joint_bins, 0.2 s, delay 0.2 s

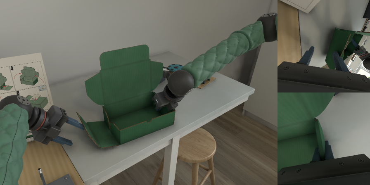R joints 78 32 -100 113 40 -86 104, 748 -49 22, 52 -16 -84, -28 -96 0, 9. L joints 60 50 -66 81 115 -80 6, 828 300 50, -19 -67 -72, -20 -69 69, 59. Torso joints 667. Base. Camera 270 556 567, 60 -61 -52, -71 -70 0

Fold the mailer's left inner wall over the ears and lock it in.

128 128 128 128 128 128 128 16 123 124 130 133 134 134 131 139 129 128 128 128
